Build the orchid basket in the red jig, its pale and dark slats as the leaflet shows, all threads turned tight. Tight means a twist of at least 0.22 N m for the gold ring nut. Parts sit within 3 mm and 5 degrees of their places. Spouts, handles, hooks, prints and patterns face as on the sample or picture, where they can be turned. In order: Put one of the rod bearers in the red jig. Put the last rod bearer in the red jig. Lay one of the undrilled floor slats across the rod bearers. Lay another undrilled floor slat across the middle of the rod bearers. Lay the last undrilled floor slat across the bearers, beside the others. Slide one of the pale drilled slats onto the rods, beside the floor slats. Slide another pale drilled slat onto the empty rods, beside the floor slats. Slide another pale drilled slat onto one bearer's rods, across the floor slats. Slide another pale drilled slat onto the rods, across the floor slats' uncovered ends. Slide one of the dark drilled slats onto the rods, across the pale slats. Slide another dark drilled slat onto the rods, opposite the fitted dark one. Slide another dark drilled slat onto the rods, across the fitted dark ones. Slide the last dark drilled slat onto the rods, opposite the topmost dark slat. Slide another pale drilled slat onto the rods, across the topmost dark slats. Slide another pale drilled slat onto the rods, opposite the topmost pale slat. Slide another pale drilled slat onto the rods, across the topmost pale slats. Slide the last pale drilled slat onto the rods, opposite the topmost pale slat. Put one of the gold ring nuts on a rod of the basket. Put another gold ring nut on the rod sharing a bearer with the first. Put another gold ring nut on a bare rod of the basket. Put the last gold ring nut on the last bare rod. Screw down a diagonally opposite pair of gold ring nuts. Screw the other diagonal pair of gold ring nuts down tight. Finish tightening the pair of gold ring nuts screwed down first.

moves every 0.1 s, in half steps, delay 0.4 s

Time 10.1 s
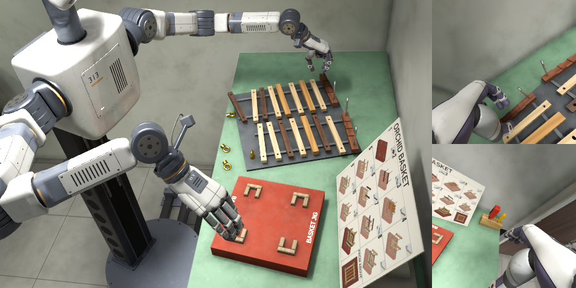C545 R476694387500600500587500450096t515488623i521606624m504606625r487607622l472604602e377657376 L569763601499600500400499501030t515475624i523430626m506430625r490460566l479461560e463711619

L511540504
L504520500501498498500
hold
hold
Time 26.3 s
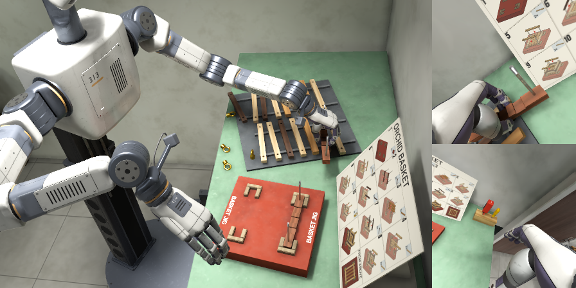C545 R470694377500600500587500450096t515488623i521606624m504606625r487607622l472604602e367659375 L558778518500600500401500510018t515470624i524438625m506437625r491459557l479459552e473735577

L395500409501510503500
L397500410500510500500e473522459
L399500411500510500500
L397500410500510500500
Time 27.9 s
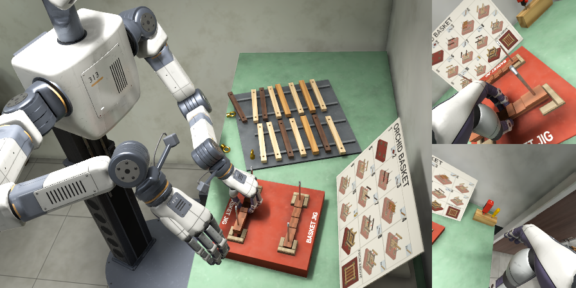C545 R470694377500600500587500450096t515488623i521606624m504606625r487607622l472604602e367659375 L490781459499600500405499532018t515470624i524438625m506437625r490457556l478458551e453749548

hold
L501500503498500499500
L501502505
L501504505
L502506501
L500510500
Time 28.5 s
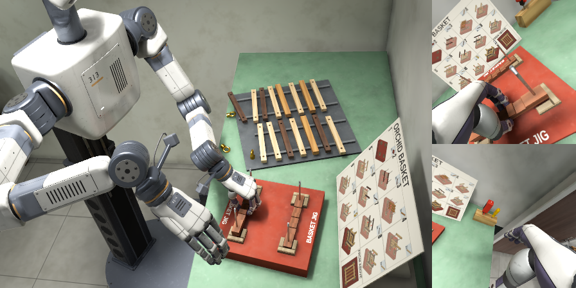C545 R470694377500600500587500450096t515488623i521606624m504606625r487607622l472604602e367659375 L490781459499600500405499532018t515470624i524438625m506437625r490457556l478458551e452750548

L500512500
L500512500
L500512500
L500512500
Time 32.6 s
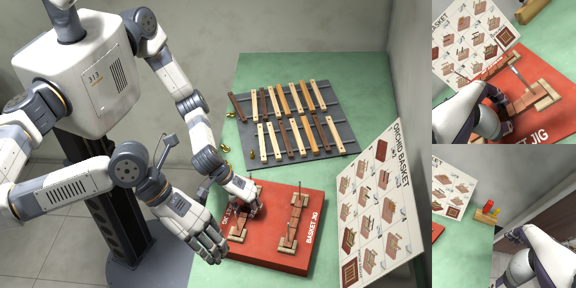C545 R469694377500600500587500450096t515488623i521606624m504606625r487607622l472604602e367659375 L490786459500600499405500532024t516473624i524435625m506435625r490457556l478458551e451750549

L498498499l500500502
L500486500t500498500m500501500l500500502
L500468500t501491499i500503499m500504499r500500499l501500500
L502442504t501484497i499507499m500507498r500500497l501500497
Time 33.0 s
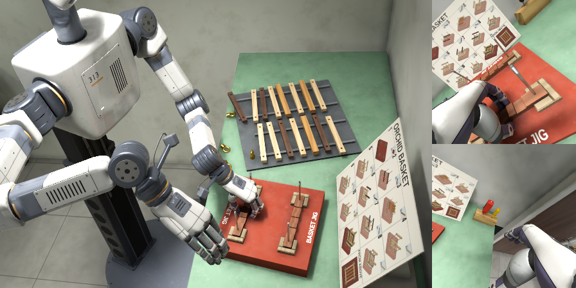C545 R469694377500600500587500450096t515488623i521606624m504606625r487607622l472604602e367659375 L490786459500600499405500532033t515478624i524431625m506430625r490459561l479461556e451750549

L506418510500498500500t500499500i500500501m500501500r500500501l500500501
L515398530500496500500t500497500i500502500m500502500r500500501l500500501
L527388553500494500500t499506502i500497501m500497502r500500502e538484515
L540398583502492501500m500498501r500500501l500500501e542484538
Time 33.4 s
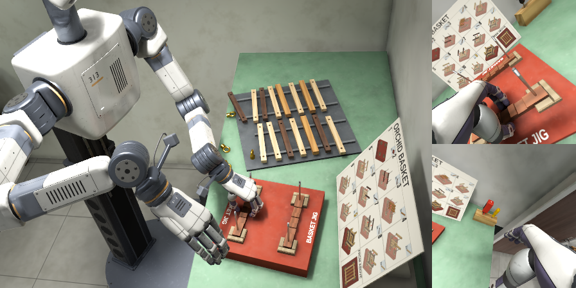C545 R470694377500600500587500450096t515488623i521606624m504606625r487607622l472604602e367659375 L490784459500600499405500532031t515477624i524431625m506431625r490460565l479461559e451750549

L551418603502492501500e538484559
L556448618502490501500e526488580
L561466626500490500500
L561482630500490500500
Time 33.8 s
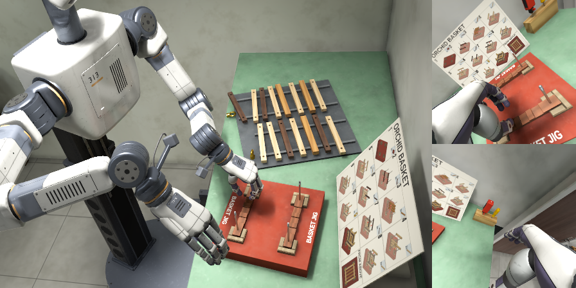C545 R469694377500600500587500450096t515488623i521606624m504606625r487607622l472604602e367659375 L492766464500600499405501530022t515471624i523434625m506434625r490460565l479461559e455749549

L563492631500490500500
L563498631502488501500
L563500631502486501500
L563498631501486498500e488466601
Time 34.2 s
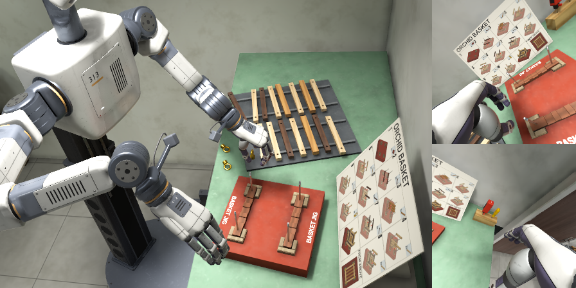C545 R470694377500600500587500450096t515488623i521606624m504606625r487607622l472604602e367659375 L503753486500600499403500524027t515474624i523432626m506432626r490460566l478461560e461746563

L563500631501488498500
L563500631501488498500
L563500631500488500500
L563500631502486501500
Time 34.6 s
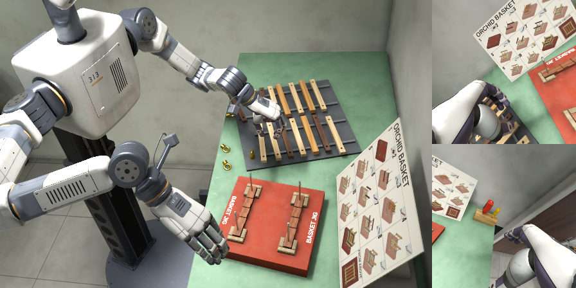C545 R469694377500600500587500450096t515488623i521606624m504606625r487607622l472604602e367659375 L514752508500600499402500517027t515474624i523432626m506432626r490460566l478461560e459742583

L563500631502488501500
L563500631501488498500
L563502631501488498500
L563512631501488498500
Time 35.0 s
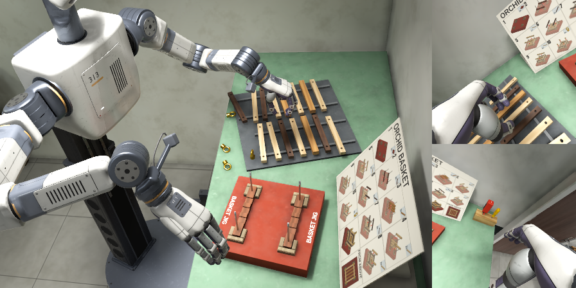C545 R469694377500600500587500450096t515488623i521606624m504606625r487607622l472604602e367659375 L527752537500600499400500508027t515474624i523432626m506432626r490460566l478461560e456734601

L562522628500488500500
L558542624500490500500
L556560615501490498500
L547586599503492499500
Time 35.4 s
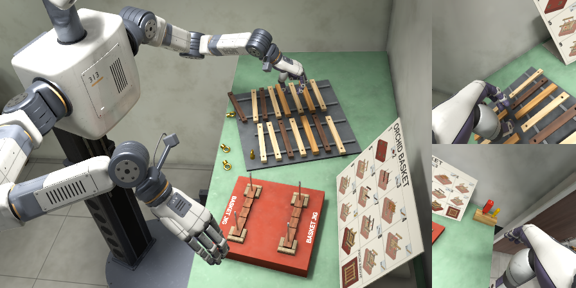C545 R470694377500600500587500450096t515488623i521606624m504606625r487607622l472604602e367659375 L540752563500600499400500500027t515474624i523432626m506432626r490460566l478461560e452728612

L537602577503492499500
L522604550
L511592525
L505570507
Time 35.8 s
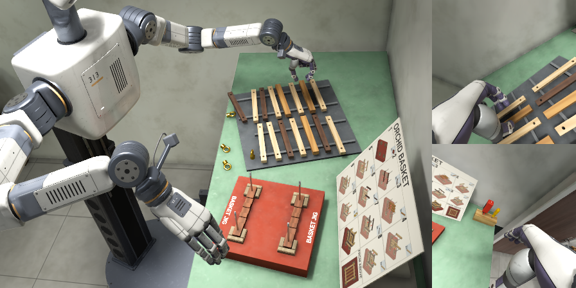C545 R469694377500600500587500450096t515488623i521606624m504606625r487607622l472604602e367659375 L551759587500600499400500493027t515474624i523432626m506432626r490460566l478461560e451725615

L502548501
L500524500
hold
hold
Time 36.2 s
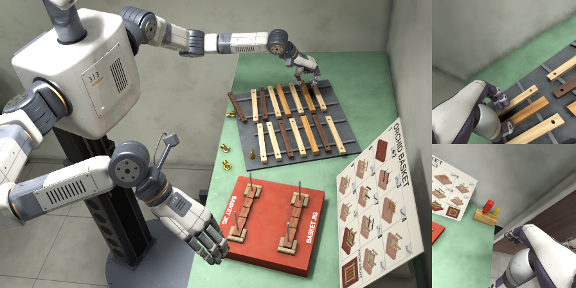C545 R470694377500600500587500450096t515488623i521606624m504606625r487607622l472604602e367659375 L557778599500600500401500490027t515474624i523432626m506432626r490460566l478461560e451728612

L502510497
L504520493
L504528493
L502528497498502499500t500494500i500506500m500505500
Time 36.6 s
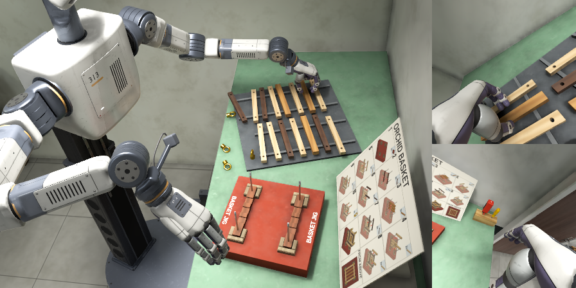C545 R470694377500600500587500450096t515488623i521606624m504606625r487607622l472604602e367659375 L557784599500600500401500490027t515474624i523432626m506432626r490460566l478461560e451730610

L500526500
L500520500i500507500m500506500
L500512500m500506500
Lt501495499i500504499m500502499
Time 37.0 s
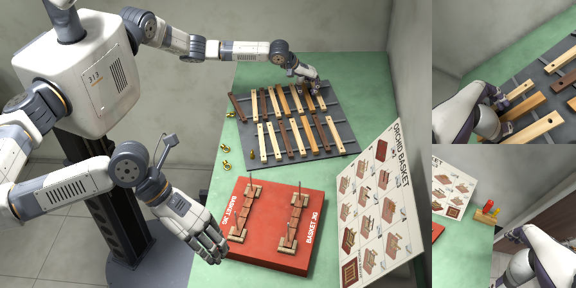C545 R469694377500600500587500450096t515488623i521606624m504606625r487607622l472604602e367659375 L557787598500600500401500490027t515474624i523432626m506432626r490460566l478461560e452731608

Lt501487496i499507497m500505497r500500498l501500498
Lt502479492i499510496m500508495r500500497
Lt502478492i498511496m499509496l501500497
L500492500r500500497
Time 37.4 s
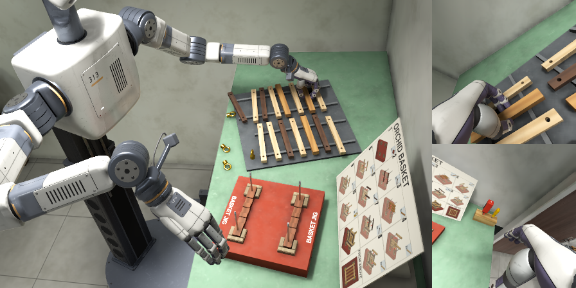C545 R469694377500600500587500450096t515488623i521606624m504606625r487607622l472604602e367659375 L558791598501600499400500491019t515470625i523437626m506437626r490460566l478461560e452732607

L500476500m499509496r500500497l500500498
L501448498r500500497l500500498
L499422497r500500497l500500498
L498394492
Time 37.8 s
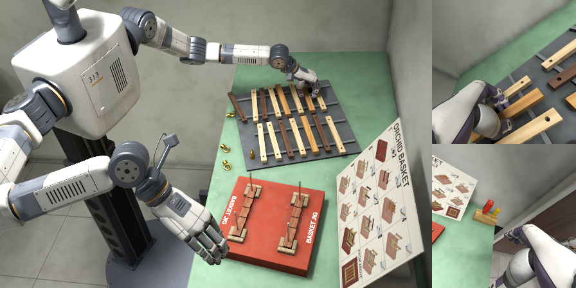C545 R469694377500600500587500450096t515488623i521606624m504606625r487607622l472604602e367659375 L557792598500600499400500491016t515469624i524438625m506438625r490460563l479461558e452732607

L493372484r500499497l500499498
L489360468500506500500
L480364447499516502500e513454533
L472386421499532502500r499499499l500499498
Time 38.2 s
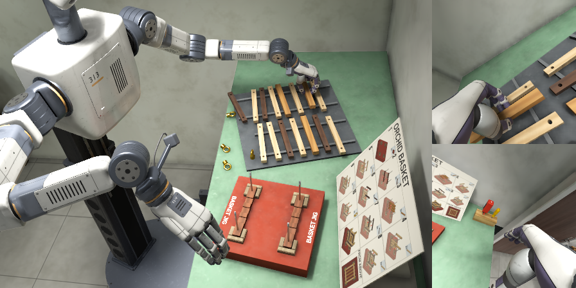C545 R470694377500600500587500450096t515488623i521606624m504606625r487607622l472604602e367659375 L557783598501600499400501491016t515469624i523438625m506438625r490460560l479461555e451730610

L462416395501546503500
L454450372502556501500
L451478361500562500500r500499499l500499499
L449494357497566501500
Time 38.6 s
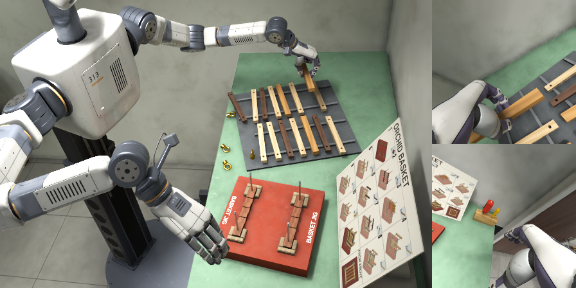C545 R469694377500600500587500450096t515488623i521606624m504606625r487607622l472604602e367659375 L555758592501600499400501495016t515469624i523438625m506438625r490459557l479460553e453723616

L449500357497570501500
L449500357499572502500
L449500357500574500500
L449500357498574499500
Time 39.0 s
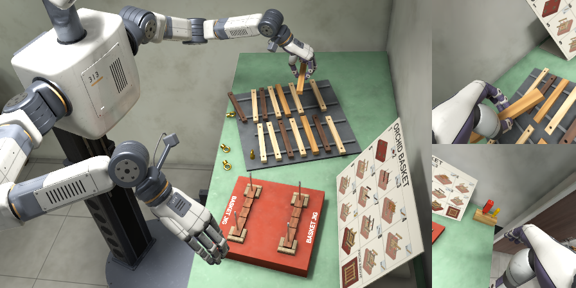C545 R469694377500600500587500450096t515488623i521606624m504606625r487607622l472604602e367659375 L547746569500600501404500528016t515469624i523438625m506438625r490458557l478459551e455719618

L450502358497574501500e553524432
L450502358497574501500e555530416
L450500355497574501500
L448498354498572499500
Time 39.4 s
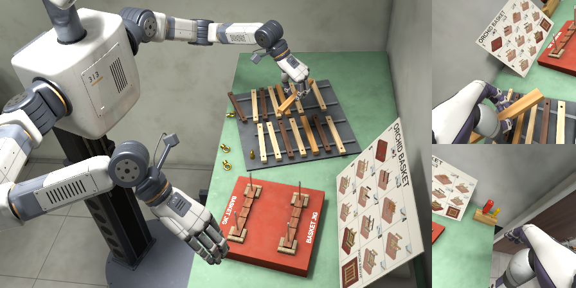C545 R469694377500600500587500450096t515488623i521606624m504606625r487607622l472604602e367659375 L537746542500600501427499569016t515469624i523438625m506438625r490458556l478458551e463718614

L450498355500570500500
L450500355500564500500
L449500357500558500500
L449516364498550499500
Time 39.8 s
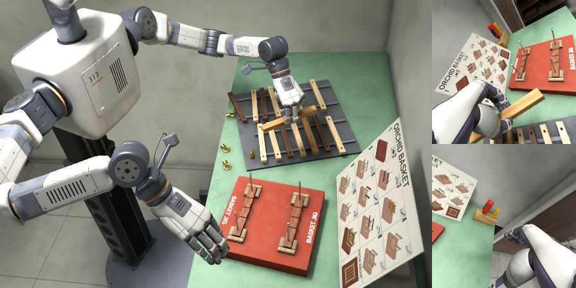C545 R470694377500600500587500450096t515488623i521606624m504606625r487607622l472604602e367659375 L527746515500600500469500595016t515469624i523438625m506438625r490458556l478458551e473723599

L453542373497540501500
L461578396499528502500
L473608427
L485618459
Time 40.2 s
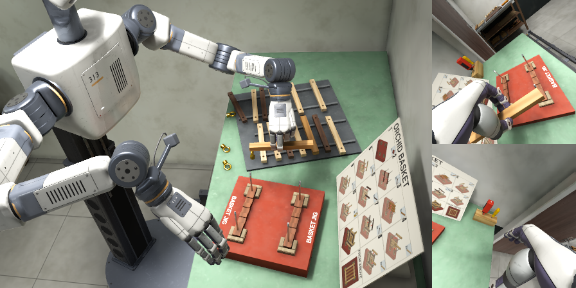C545 R470694377500600500587500450096t515488623i521606624m504606625r487607622l472604602e367659375 L518746491500600500507500600016t515469624i523438625m506438625r490458556l478458551e483725575

L492610482
L497584494
L500556500
L500534500
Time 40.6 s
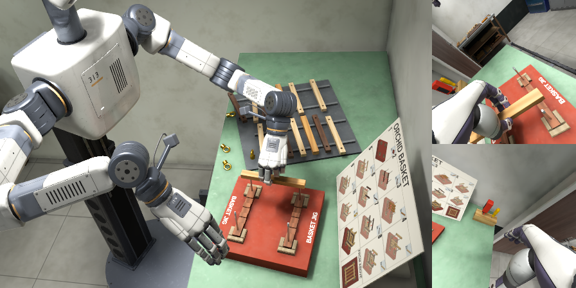C545 R469694377500600500587500450096t515488623i521606624m504606625r487607622l472604602e367659375 L509759466499600500533500594016t515469624i523438625m506438625r490458556l478458551e483729557

hold
hold
hold
hold
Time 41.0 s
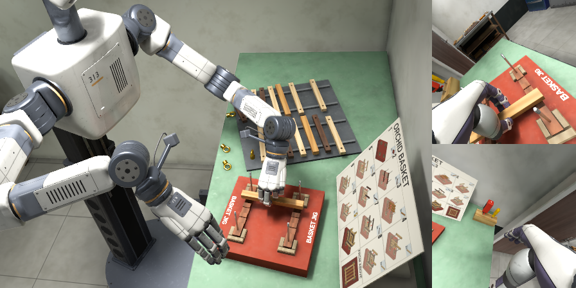C545 R470694377500600500587500450096t515488623i521606624m504606625r487607622l472604602e367659375 L508776463499600500532500595016t515469624i523438625m506438625r490458556l478458551e478733555

hold
hold
L502500501
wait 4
L500500500500502500500
L500502500502504501500
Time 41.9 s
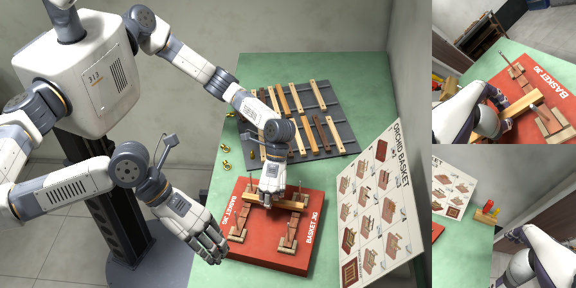C545 R470694377500600500587500450096t515488623i521606624m504606625r487607622l472604602e367659375 L508778464499600500532500595016t515469624i523438625m506438625r490458556l478458551e478734555

L500504500
L500506500
L500510500
L499512502
L499512502
L500508500
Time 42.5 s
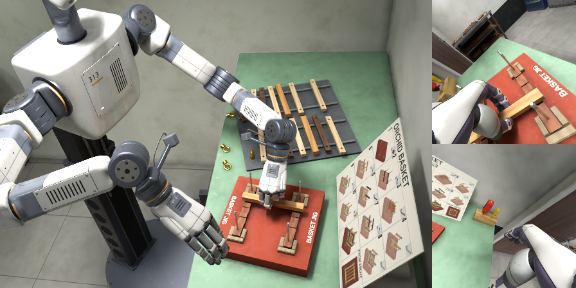C545 R469694377500600500587500450096t515488623i521606624m504606625r487607622l472604602e367659375 L508779464499600501534500594016t515469624i523438625m506438625r490458556l478458551e478733554

hold
L500502500
hold
hold
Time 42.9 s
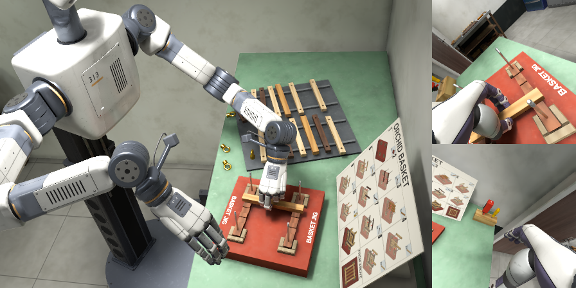C545 R469694377500600500587500450096t515488623i521606624m504606625r487607622l472604602e367659375 L508781464499600501534500594016t515469624i523438625m506438625r490458556l478458551e478734554

Lt501487496i499507498m500505498
Lt500498500i500501500m500501500
L500500500t500502500i500498500m500498500
Lt500504500i500496500m500496500
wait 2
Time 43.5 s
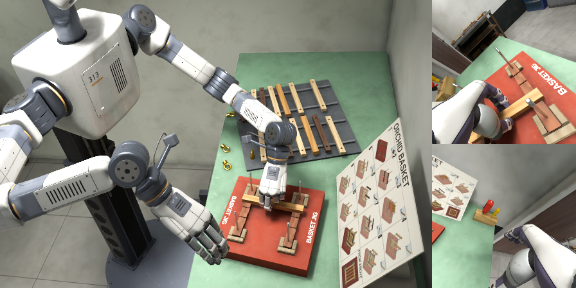C545 R469694377500600500587500450096t515488623i521606624m504606625r487607622l472604602e367659375 L508781464499600501534500594016t515469624i523438625m506438625r490458556l478458551e477734554

Li500498500m500499500r500502503l500501501
Lm500499500r500502506l501502505
Lr500500505l500502504
Lt501501500r500500503l501502505
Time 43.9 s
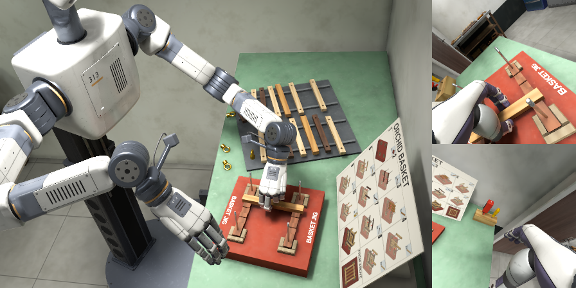C545 R469694377500600500587500450096t515488623i521606624m504606625r487607622l472604602e367659375 L508781464499600501534500594023t514472624i523434626m506434625r490458556l478458551e477734554

L500494500r500500502l501501504
L502478501500498500500r500500502l501501504
L508468514500492500500r500500502l500500502
L523468544500478500500r500500502l500500501
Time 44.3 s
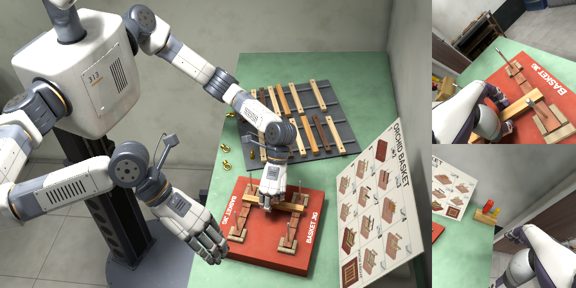C545 R469694377500600500587500450096t515488623i521606624m504606625r487607622l472604602e367659375 L508781464499600501534500594026t514473624i523432626m506433625r490459561l478460554e477734554

L539480573500460500500m500499500r500500502l500500501
L551490596500444500500
L557496605500434500500
L557498602500430500500
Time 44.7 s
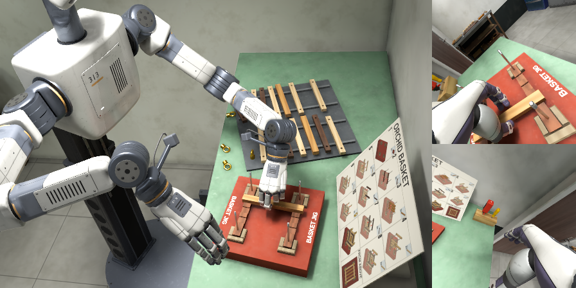C545 R470694377500600500587500450096t515488623i521606624m504606625r487607622l472604602e367659375 L509779464499600501533500594026t515474624i523432626m506433625r490459563l479461559e478733555

L553500596498428499500e460510576
L549500591500428500500e457512563
L547502590500428500500
L547500587501428498500
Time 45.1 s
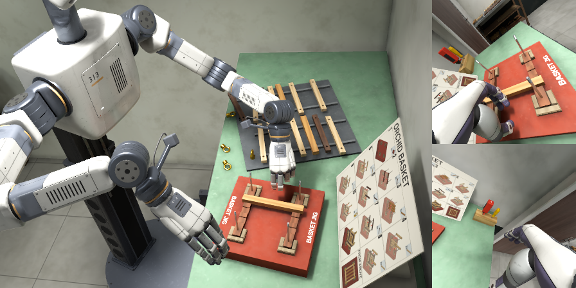C545 R470694377500600500587500450096t515488623i521606624m504606625r487607622l472604602e367659375 L518775481499600500499499600027t515474624i523432626m506432625r490459565l478461560e475734572

L547502587501428498500
L548500585500428500500
L548502588502428501500
L548504588502428501500
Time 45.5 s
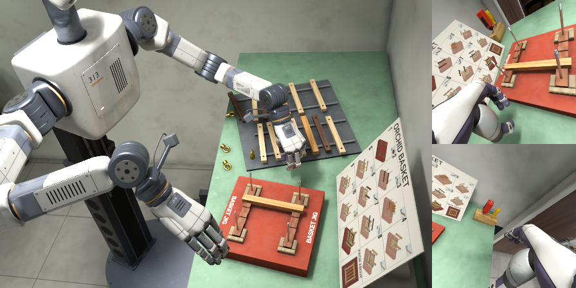C545 R469694377500600500587500450096t515488623i521606624m504606625r487607622l472604602e367659375 L528775499499600499453500588027t515474624i523432626m506432625r490459565l478461560e468736585

L551508592503428499500
L552514595501430498500
L552522595501436498500
L543532581502446501500
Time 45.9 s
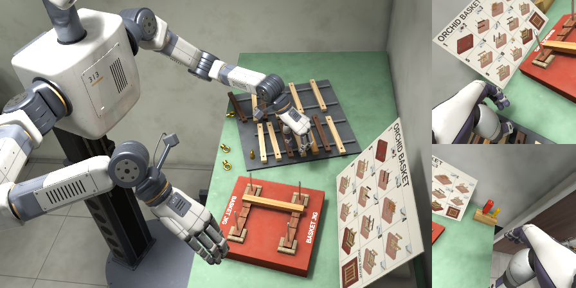C545 R469694377500600500587500450096t515488623i521606624m504606625r487607622l472604602e367659375 L536775514500600499420500561027t515474624i523432626m506432625r490459565l478461560e461738590

L533538563502460501500
L521538535502474501500
L509530517500484500500
L502516504
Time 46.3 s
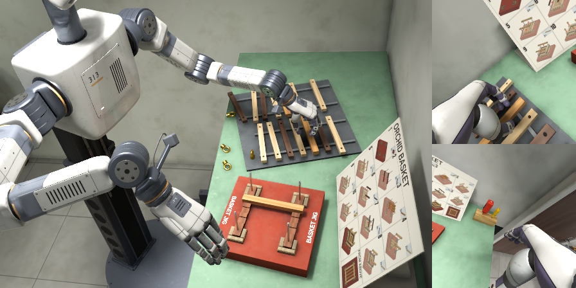C545 R469694377500600500587500450096t515488623i521606624m504606625r487607622l472604602e367659375 L547777535501600499401501512027t515474624i523432626m506432625r490459565l478461560e458741589

hold
hold
hold
L501508498502500501500
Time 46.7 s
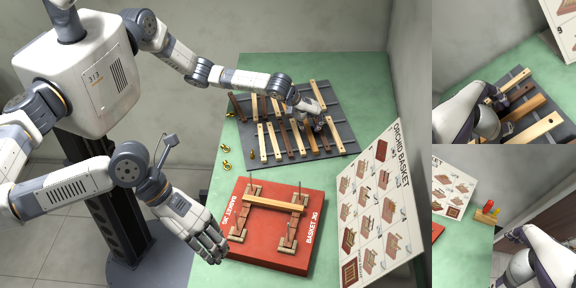C545 R470694377500600500587500450096t515488623i521606624m504606625r487607622l472604602e367659375 L552784543500600499400500491027t515474624i523432626m506432625r490459565l478461560e457742586

L501518498
L500526500
L500528500t500496500i501506500m500504500
L500526500
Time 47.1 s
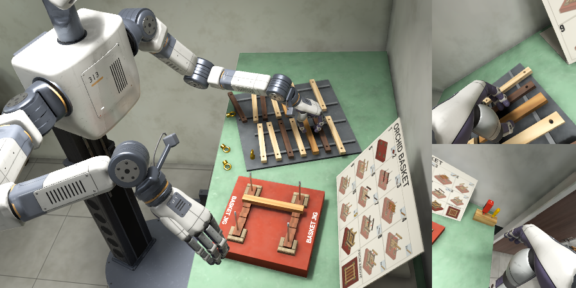C545 R469694377500600500587500450096t515488623i521606624m504606625r487607622l472604602e367659375 L552785544500600499400500490027t515474624i523432626m506432625r490459565l478461560e457742586

L500520500t500496500i500506499m500504500
L500512500t500496500i500506499m500505500
Lt500501500i500501500
L500502500m500505500
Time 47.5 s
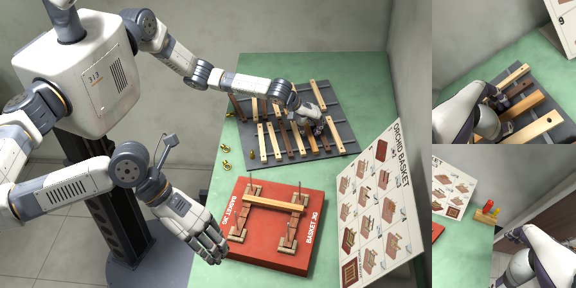C545 R470694377500600500587500450096t515488623i521606624m504606625r487607622l472604602e367659375 L552789544500600500400500490025t515473624i523433626m506432625r490459565l478461560e456743585

Lt500492498i499504499m500502499l500500499
Lt501482495i498508497m500505497r500500497l501500497
Lt502476492i498510496m500507496
L500498500t502478493r500500497l501499497
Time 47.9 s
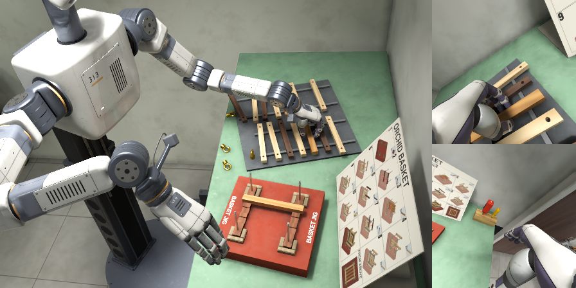C545 R469694377500600500587500450096t515488623i521606624m504606625r487607622l472604602e367659375 L552791543500600500400500490019t515472625i524438626m506438625r490459565l478461560e456743584

L500482500i498511496m499509496r500500497l501499497
L500462500
L501434498r500500497l500500498
L499410495500502500500r500500497l500500498
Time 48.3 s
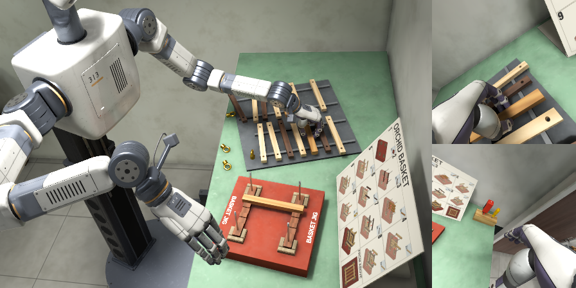C545 R469694377500600500587500450096t515488623i521606624m504606625r487607622l472604602e367659375 L552792543500600500400500490016t515469624i524439625m506438625r490459563l479461557e456744584

L493384484500516500500
L485366470500532500500r500499498l500499498
L473364450500548500500
L462376430500558500500
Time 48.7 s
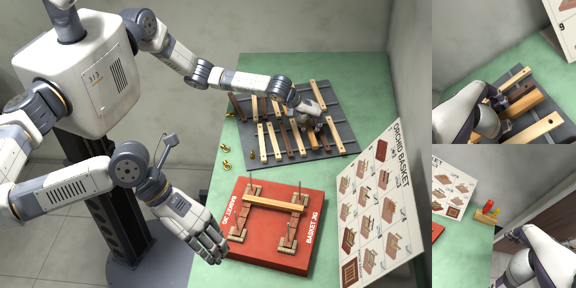C545 R470694377500600500587500450096t515488623i521606624m504606625r487607622l472604602e367659375 L552783543500600500400500490016t515469624i523439625m506438625r490459560l479460554e457743585

L448404405502566501500r499499499l500499499
L441432387502570501500
L436464375499574502500
L433486371499576502500
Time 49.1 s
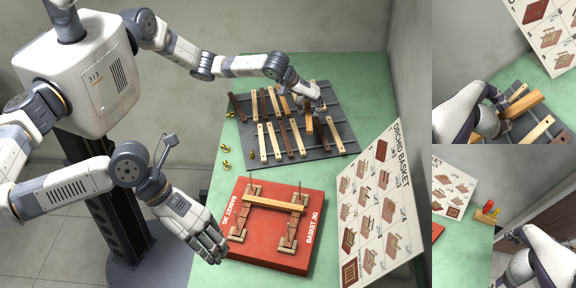C545 R470694377500600500587500450096t515488623i521606624m504606625r487607622l472604602e367659375 L548758536501600500401500513016t515469624i523439625m506438625r490459557l479459552e462738589

L433498371499576502500
L433500371499576502500
L435500372499574502500
L433500371497574501500
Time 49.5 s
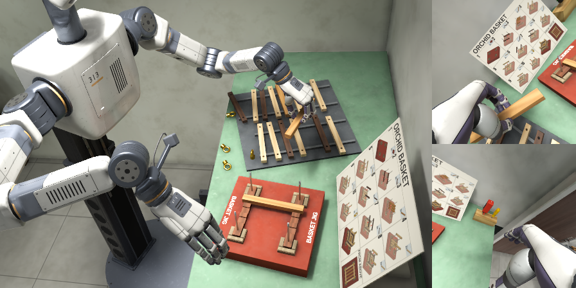C545 R469694377500600500587500450096t515488623i521606624m504606625r487607622l472604602e367659375 L537746515500600501417500556016t515469624i523439625m506438625r490458557l478459551e469734587

L433504369497574501500
L431510368498574499500
L432532373500572500500
L439560386500566500500
